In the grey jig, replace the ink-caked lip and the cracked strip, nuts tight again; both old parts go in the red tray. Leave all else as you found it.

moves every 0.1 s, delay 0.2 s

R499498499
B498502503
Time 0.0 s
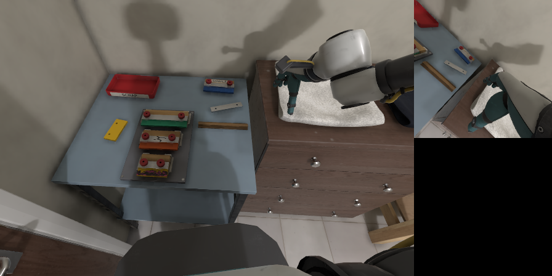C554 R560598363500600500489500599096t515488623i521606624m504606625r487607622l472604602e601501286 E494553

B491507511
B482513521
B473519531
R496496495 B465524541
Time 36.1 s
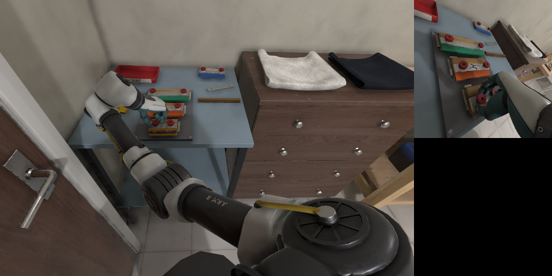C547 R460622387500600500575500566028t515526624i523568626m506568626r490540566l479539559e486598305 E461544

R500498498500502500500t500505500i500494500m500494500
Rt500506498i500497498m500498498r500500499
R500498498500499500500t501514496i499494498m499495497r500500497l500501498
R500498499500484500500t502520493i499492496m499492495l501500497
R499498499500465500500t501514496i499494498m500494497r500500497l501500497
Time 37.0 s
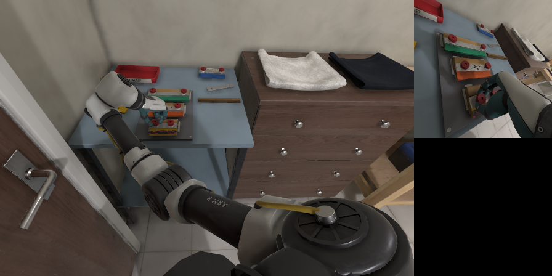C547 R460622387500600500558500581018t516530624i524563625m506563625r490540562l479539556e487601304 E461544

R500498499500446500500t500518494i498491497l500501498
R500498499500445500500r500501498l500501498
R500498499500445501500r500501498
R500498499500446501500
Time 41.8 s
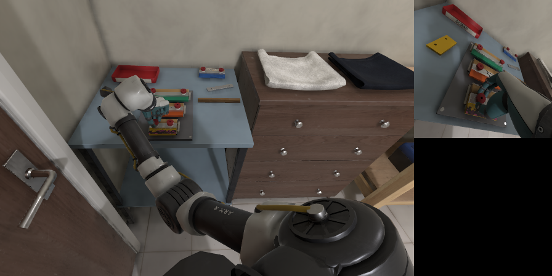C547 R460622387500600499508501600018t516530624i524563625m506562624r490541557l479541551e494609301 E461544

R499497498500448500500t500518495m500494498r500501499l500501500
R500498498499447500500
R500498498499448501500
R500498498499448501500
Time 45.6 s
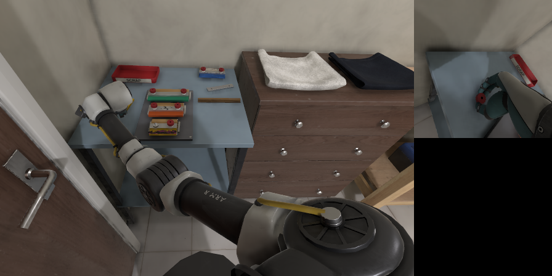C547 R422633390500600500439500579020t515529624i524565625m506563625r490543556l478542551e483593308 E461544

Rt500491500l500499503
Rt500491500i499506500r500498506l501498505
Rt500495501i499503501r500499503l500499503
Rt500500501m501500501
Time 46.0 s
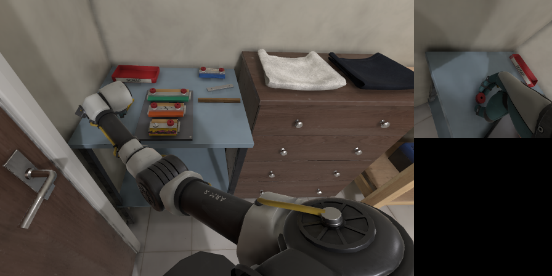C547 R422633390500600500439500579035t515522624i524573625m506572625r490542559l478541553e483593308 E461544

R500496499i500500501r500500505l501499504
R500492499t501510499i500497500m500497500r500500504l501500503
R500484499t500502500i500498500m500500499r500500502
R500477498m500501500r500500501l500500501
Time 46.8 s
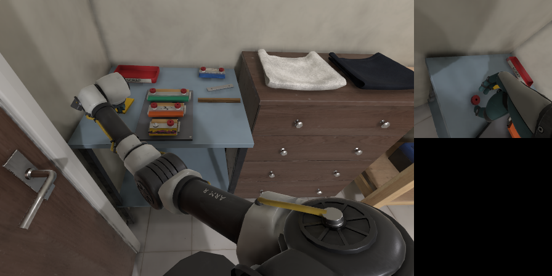C547 R422624390500600500439500579037t515521625i523573626m506573625r490540566l479539560e483591308 E461544

R528483497500526500500
R537489496500534499500
R542492496500538499500
R544493497500541499500
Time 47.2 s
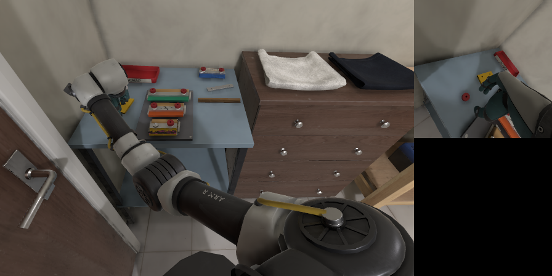C547 R429614390500600500459500591037t515521625i523573626m506573626r490540566l479539560e482593307 E461544

R545496497500542499500
R546499497500542499500
R546502497500542499500
R544503496500541499500
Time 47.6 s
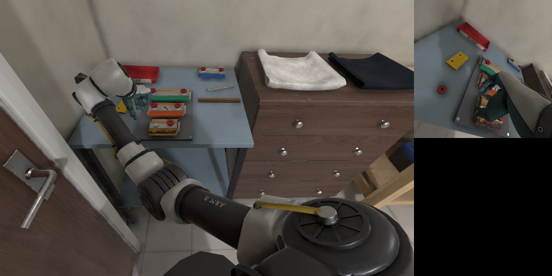C547 R448612389500600500517500599037t515521625i523573626m506573626r490540566l479539560e484597304 E461544

R541504497500537499500
R535504497500532499500
R525504498500523499500
R515502498500514500500
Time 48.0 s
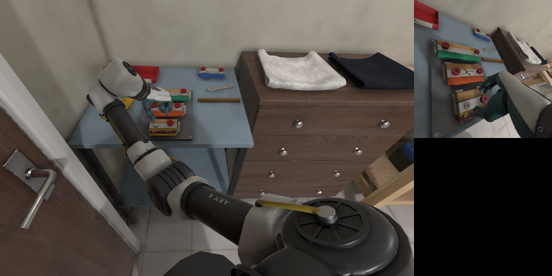C547 R466614388500600500569500572037t515521625i523573626m506573626r490540566l479539560e488598308 E461544

hold
R501499498
hold
hold
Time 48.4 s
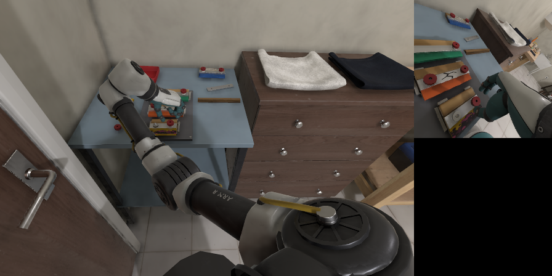C547 R474615388500600500584500554037t515521625i523573626m506573626r490540566l479539560e490598310 E461544

hold
R500500499
R500502499
R500506498
R500508498
R500509498
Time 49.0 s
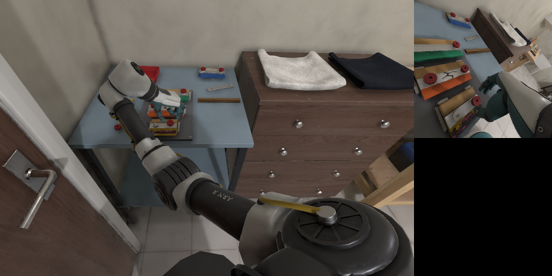C547 R474616388500600500584500554037t515521625i523573626m506573626r490540566l479539560e490598310 E461544

R500509499
R500507499
R500503499500502500500t500507500i500493500m500494500
R500500498500506500500t500512500i500487500m500487500
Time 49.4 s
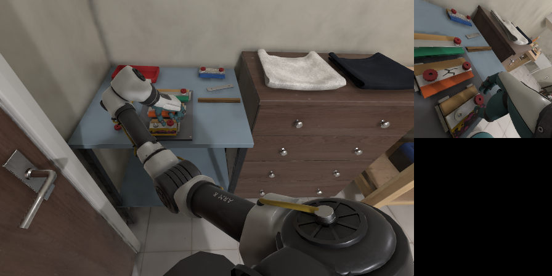C547 R474621388500600500584500554037t515521625i523573626m506573626r490540566l479539560e491600309 E461544

R500499498500510500500t500503499i500498499m500498499
R500498499500508500500t501508498i500497499m500497499r500500499l500500499
R500498499t501514495i499494497m500496497r500500497l501500497
Rt502519494i499491497m499492497
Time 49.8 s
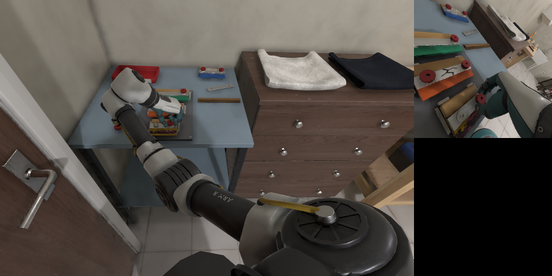C547 R474622387500600500588500547022t515528625i524565626m506565626r490540566l479539560e491599310 E461544

Rt501514496i499494498m499495498r500500497l501501497
Rt501514496i499493498m500494498r500500497l501501497
Rr500500497
R500497499500496500500m500495499r500500497l500500498
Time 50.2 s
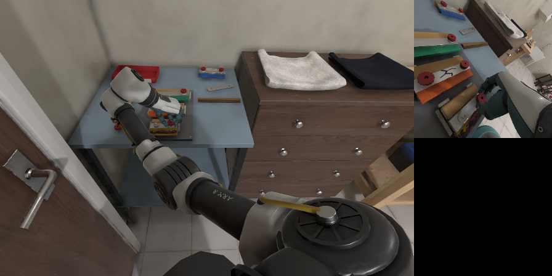C547 R474622387500600500589500545019t515531623i524564624m506564624r490540563l479539557e490598310 E461544

R500498499500477500500t501515496r500500497l500500498
R500498499500456500500
R500498498501446500500t501517495i499492499m500494498r500501498l500501498
R500498499501444500500t502518494i499491498m500493497
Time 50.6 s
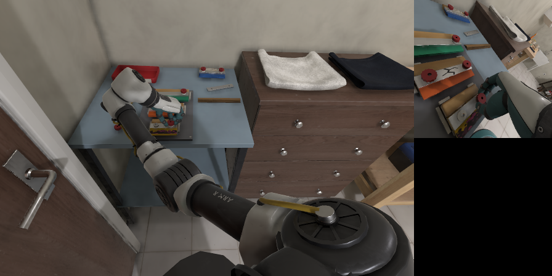C547 R474622388500600499582500557019t515530624i523564624m506564625r490540559l479540554e492601308 E461544

R500498499500444500500
R500498499500443500500r499501499l500501499
R500498500500445500500
R500498499500446500500
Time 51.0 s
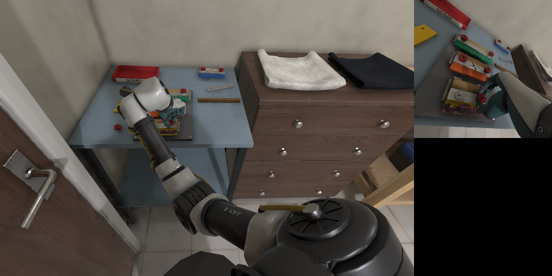C547 R474622388500600499515500599018t515531624i524564625m506564624r490541557l479541552e503613303 E461544

R500498499500447500500t501518494r500501499
R499498499500450500500t501514496i499493498m500495498
R499498499499465501500t500505498i499497499m500498499
R500498499t500499500i500501500m500501500r500499500
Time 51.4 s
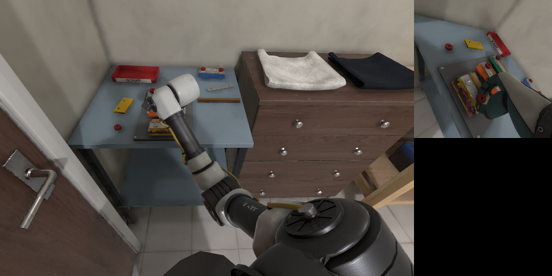C547 R473622388501600500439500580018t516531624i524564625m506564624r490542556l478542551e521615310 E461544

R500498498499515500500t500497500i500503500m500503500
R500498498500539500500t500496500i500505500m500505500
R499498498500551500500t500493500i500506500m500506500r500500503l500499501
R500499499500554500500t500495500r500499503l501498505
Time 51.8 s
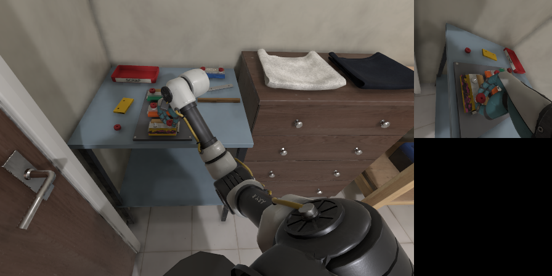C547 R473622387501600500424501565022t516528624i524566625m506565624r490542556l478542551e525613313 E461544

R500499499500555499500m500502501r500499507l500499504
R500499499500556499500m500501501l500499503
R499498499500558499500r500500504l500500502
R500498498500558499500t500502500i500498500m500498500r500500503l501499504
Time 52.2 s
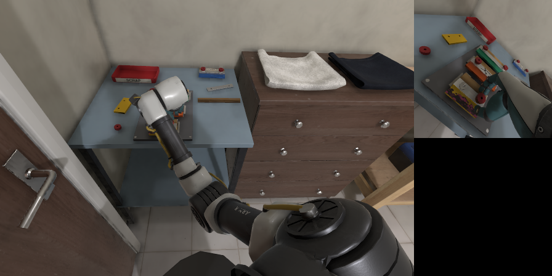C547 R474622388500600499490501599034t515523624i524572625m506571625r490540560l478540555e508615304 E461544

R500498498501558499500t500508500i500491500m500491500
R500498499501556498500t500505499i499497499m500497499r500500501
R500497499500540498500t500504501i500495500m500495500r500500501
R500497498500518499500t500497500i500496500m500495500
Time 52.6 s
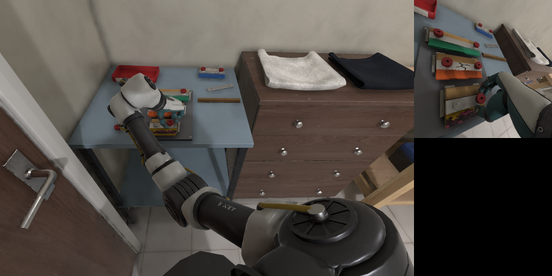C547 R474622388499600500568501574028t515525624i524569625m506568625r490540565l479539559e494606306 E461544

Ri500497500m500496500
Rt500502500i499500500m500499500
R500498498500499500500t501510498i499497499m500497498r500500498l500500499
R499498499500483501500t501512498i500496499m500496498r500500497l501500497
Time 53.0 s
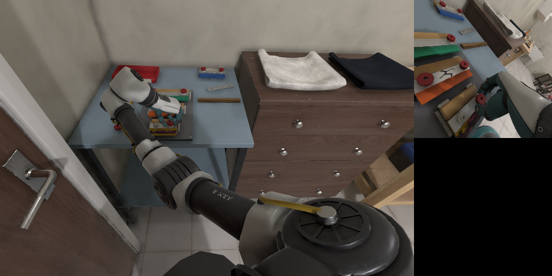C547 R474622387501600500590499544023t515525624i524564625m506563625r490540566l479539559e490598310 E461544

R499498499500462501500t500509498i500496499r500500497
R500498499500449500500t500510498i499495499r500500497l501501497
R500498499500446500500t501512497i499493498m500495498r500500497
R500498499500444500500t501513497m500494498r500500497l500500498
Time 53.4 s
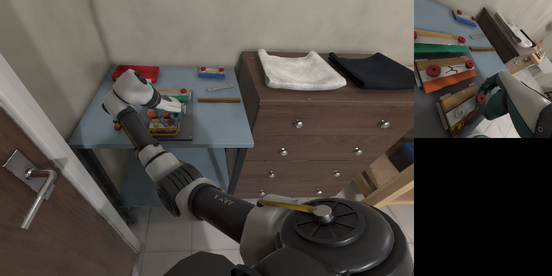C547 R474622387500600500575500566020t515529624i524564625m506563625r490540564l479539557e493603307 E461544

R500498499500445500500t501514496i499492497m500493497r500500497l500500498
R500498499501446500500t501516495i499491497l500500498
R500498498501446500500t501517495m500493497r500501497l500501498
R499498498500446500500t501518494i498491497l500501498
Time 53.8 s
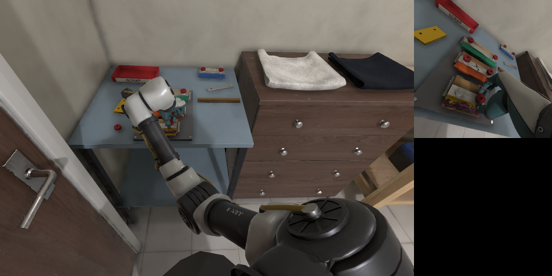C547 R474622388500600499503501600019t515529624i524563625m506562625r490540560l479540554e505614303 E461544

R499498498499446500500
R499498498499446500500r499501499l500501499
R499498498499446501500
R500498498499445501500
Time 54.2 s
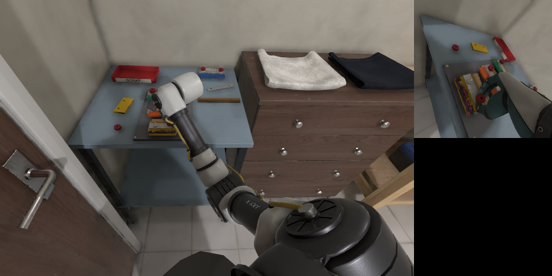C547 R473622388501600500430501571018t515530624i523564625m506562624r490541557l479541552e523614312 E461544

R500498498499446501500t502517495i499490497r500501499
R500498498499447500500
R500498498499451500500t502516495i499490497
R500497498500463501500t501508498i499495499m500497499
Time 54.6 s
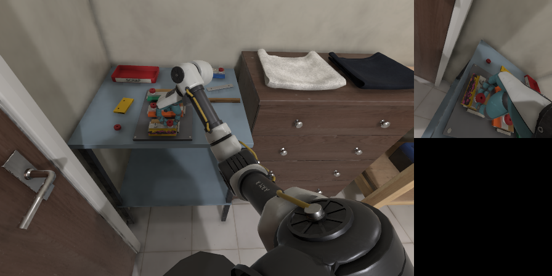C547 R473622388501600500400501498018t515530624i523564625m506562624r490542557l478541551e527603324 E461544

R500497498500480501500t499500500i499500500m500501500
R500498498500505500500t499498500i500502500m500503500
R501498498501530499500t499496500i500504500m500504500
R501498498501545499500t500494500i500507500m500508500r500498502l500499501
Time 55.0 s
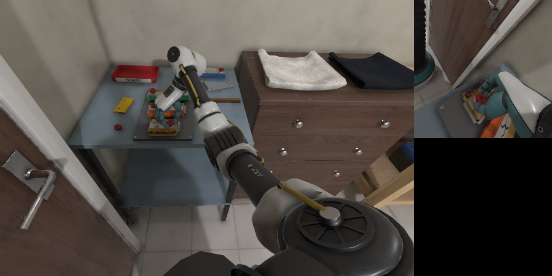C547 R473622387500600500415500448020t516529624i523565625m506563625r490542556l478541551e518591331 E461544

R500498498500551500500i500506500r500499504l500499503
R499499498500553501500i500503500l501497504
R499499498501554500500r500500506l501499505
R498498499501555500500
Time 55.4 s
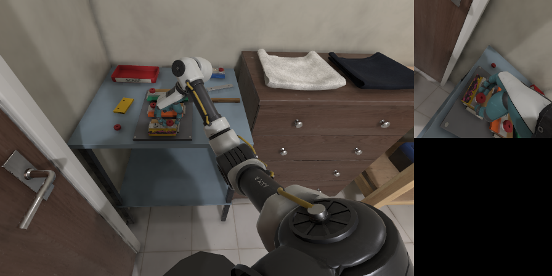C547 R473622387501600500400501502033t515523624i523571625m506570625r490541558l478541552e528603324 E461544

R499498499500554500500r500500504l500500503
R499499499500555500500
R500499499500555499500r500500502l500500502
R500499498500554499500
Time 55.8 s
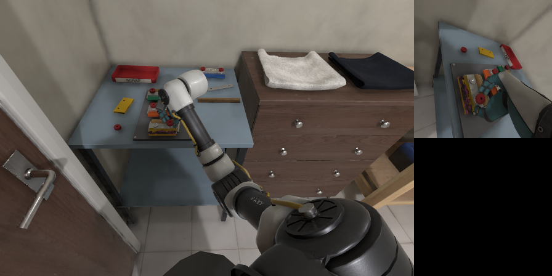C547 R473622388500600500432500573035t515522624i523572625m506572625r490541564l479539558e523614312 E461544

R499499498500555499500
R499498498500554498500
R499498499500554498500
R499498499500555499500t500509500i501491500m500491500
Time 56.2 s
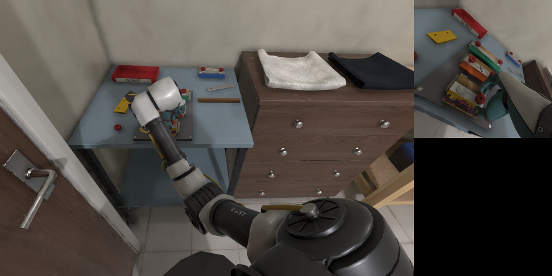C547 R474622388499600500507500600035t515522624i523572625m506572625r490541566l478539559e505614303 E461544

R499498498500555499500t500511500i501489500m500489500
R500498498500547499500t500502500i500499500m499500500
R500497498500525499500t501505498i499500499m500501499r500500499l501500499
Rt502512496i499497498m500497498r500500497l501500497
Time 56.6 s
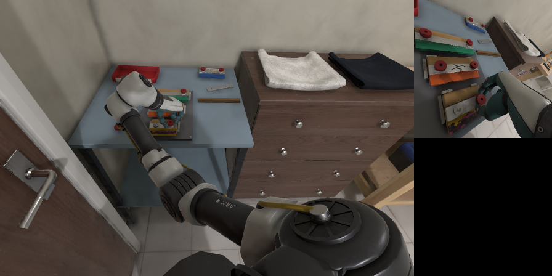C547 R474622388500600500577500563022t515528624i524565625m506565625r490541566l478539559e493603307 E461544

Rt502518494i499492497m500492497
R500498499t502513497i499495499m500495499r500500497l501500497
Rt501510498i499494499r500500497
Rm500497499l500500498
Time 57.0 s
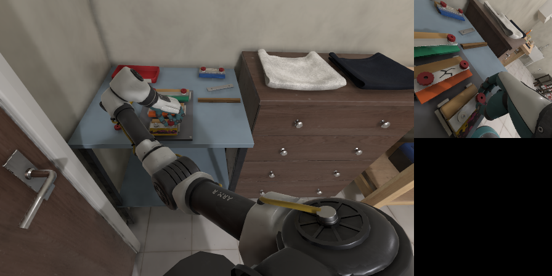C547 R474622387501600500589499545019t515530623i524565624m506564624r490541564l479539557e490598310 E461544

R500498499500490501500t501511497i499493499m500495499r500500497l500500498
R500498499500469501500t502512497l500500498
R500499499500452500500r500501497l500501498
R500499499500446500500t502514496m500495498l500501498
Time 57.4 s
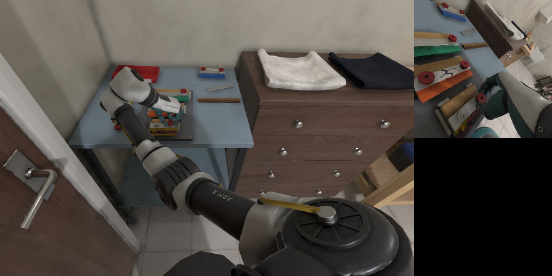C547 R474622387500600500587500550019t515530624i523565625m506564624r490540560l479539554e491599310 E461544

R499499499500446500500t501516496i499492498m500494498r500501498
R499499499500445500500t501517494i499491497l500501499
R499498499500446500500t502518494m500493497r499501499
R500498499500445500500t501516495m500494498r499501499l500501499
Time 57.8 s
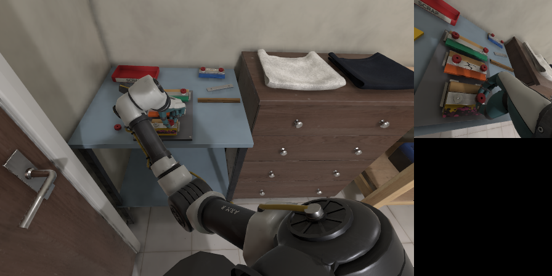C547 R474622388500600499529500596019t515530624i523565625m506563624r490541558l479540552e500612303 E461544

R500498499500445500500t501518494i499491497m499493497
R499498498500445501500r500501499
R499498498499445501500
R500499498499445500500t502518494
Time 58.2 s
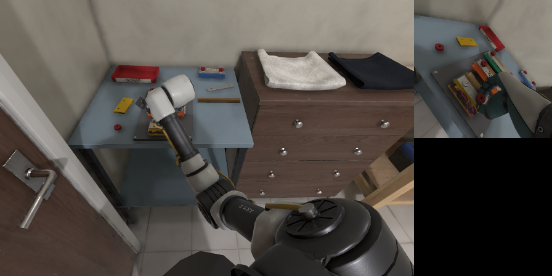C547 R473622388501600500451501587018t515530624i523564625m506563624r490542556l478542551e517615308 E461544

R500498498499445500500
R499498498499446501500
R499498499499447501500
R500498498500450501500
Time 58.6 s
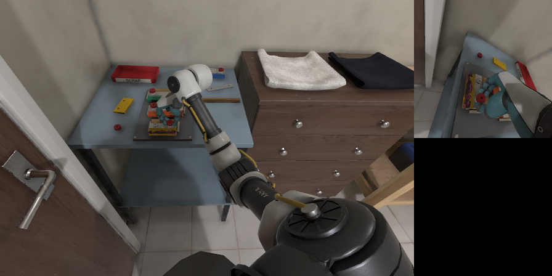C547 R473622388502600500403501524018t515531624i524564625m505563624r490543556l478542551e529607320 E461544

R500498498500458501500t500511497i499494499m500497499
R500498498500475500500t500502500i500499500m500499500
R500498498500497500500t500498500i500502500m500502500
R500498498500523499500t500496500i500504500m500504500
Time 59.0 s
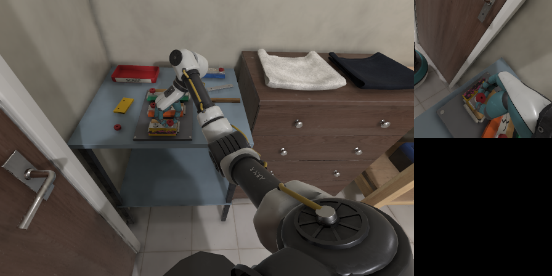C547 R473622387500600500411500454018t515531624i524565625m505563624r490543556l478542551e520593330 E461544

R501498498501541499500t500494500i500506500m500507500r500499501l500499501
R500498498501550500500t500493500r500497503
R500498498501552501500t500496500m501504501r500498506l501498505
R499499498500554501500r500499504l501499504
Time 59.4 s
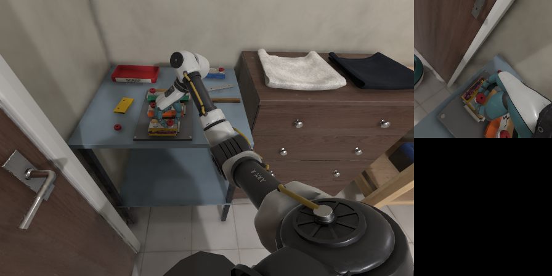C547 R474622387501600500403501477027t515526624i524569625m505567624r490542556l478541551e525599327 E461544

R498499498500555500500r500500503
R498498499500555500500r500500502l500500502
R499498499500554500500r500500502
R500499499500555499500r500500502l500500502
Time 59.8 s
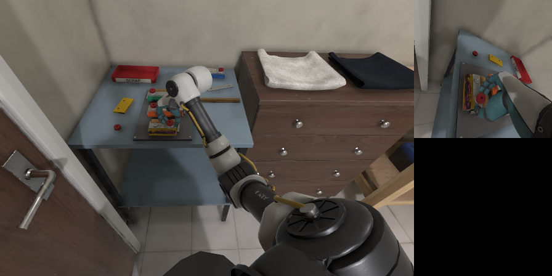C547 R473622387500600500416500554035t515522624i524571625m506571625r490540562l479540555e527612315 E461544

R500499499500555499500r500500502
R499499498500555499500r500500502l500500502
R499499498500554498500r500500502
R499499499500555498500
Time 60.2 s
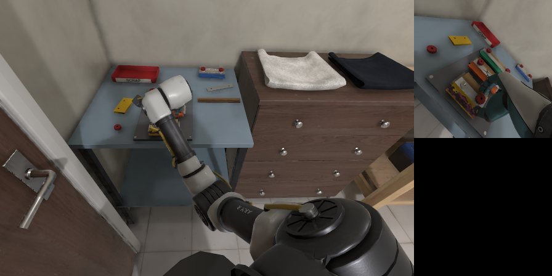C547 R473622388499600500481500598035t515522624i524571625m506571625r490540564l478540558e511616305 E461544

R499498499500555499500t500505500i500495500m500494500l501500501
R499498498500554499500t500502500i500498500m500499500
R500497498500551499500t501508499i499497500m500497499r500500499l501500499
R500497498500533499500t500508500i500495500m500495500r500501500l500499500
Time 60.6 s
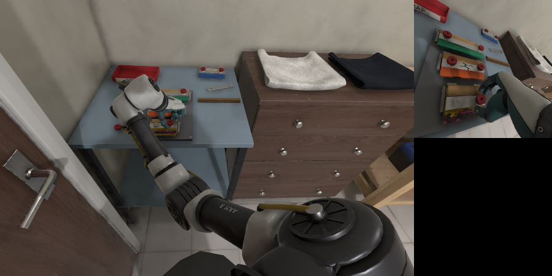C547 R474622388499600500558500581032t515523624i524570625m506570625r490540566l478539559e496608305 E461544

Rt500503500m500496500r500500501
Rt500496500i500495500m500496500r500500501l500500501
R501498499t500504499i500498499m500498499r500500499
R500498499500500500500t501514496i499496498m500496498r500500497l500501498
